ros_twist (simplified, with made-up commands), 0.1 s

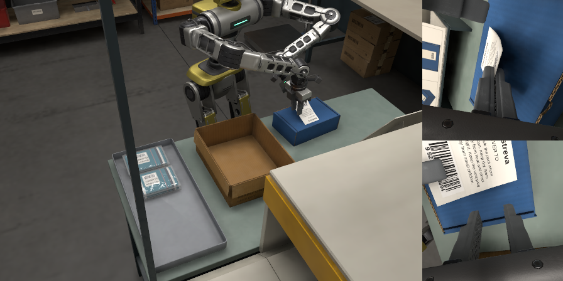R 474 -4 145, 2 10 -100, 98 -20 0, 28. L 435 68 130, 80 -17 -58, -56 12 -82, 0. Base. Camera 1296 -1187 1200, -57 49 -66, 65 76 0

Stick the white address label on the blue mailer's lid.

right_twist: {linear: {x: 0.032, y: 0.173, z: -0.057}, angular: {x: 0.00, y: 0.00, z: 0.00}}
right_gripper: {position: 0.028}
left_twist: {linear: {x: -0.025, y: 0.003, z: -0.065}, angular: {x: 0.00, y: 0.00, z: 0.00}}
left_gripper: {position: 0.000}
cmd_vel: {linear: {x: 0.000, y: 0.000}, angular: {z: 0.00}}
